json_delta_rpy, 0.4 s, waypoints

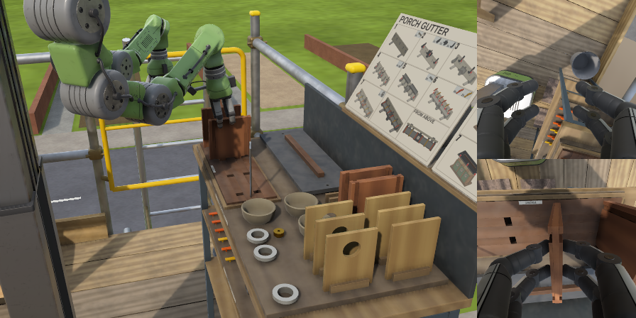R 462 173 165, 16 8 -98, 4 100 8, 8, tips 18 -12 146, 18 12 146, -18 12 145, -18 -12 145. L 330 561 133, 0 0 -100, 97 26 0, 46, tips 18 31 146, 18 -31 147, -18 -31 147, -18 31 147. Base. Camera 123 -1152 685, 25 87 -43, 96 -29 -2

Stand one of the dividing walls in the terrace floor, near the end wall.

{"right": {"position": {"x": 0.6, "y": 14.4, "z": -6.2}, "rotation": {"roll": -4.9, "pitch": -0.1, "yaw": 0.0}, "grip": 0.00, "thumb": {"thumb_x": 0.0, "thumb_y": 28.4, "thumb_z": -17.0}, "index": {"index_x": 0.0, "index_y": -41.2, "index_z": -28.6}, "middle": {"middle_x": 0.0, "middle_y": -39.1, "middle_z": -26.5}, "ring": {"ring_x": 0.0, "ring_y": 39.4, "ring_z": -26.6}}, "left": {"position": {"x": 0.2, "y": 0.0, "z": -0.2}, "thumb": {"thumb_x": 0.0, "thumb_y": 0.2, "thumb_z": -0.1}, "index": {"index_x": 0.0, "index_y": 0.3, "index_z": 0.1}, "middle": {"middle_x": 0.0, "middle_y": 0.3, "middle_z": 0.1}, "ring": {"ring_x": 0.0, "ring_y": 0.3, "ring_z": 0.1}}, "base": {"forward": 0.1, "left": 0.0, "turn_left": 0.0}}
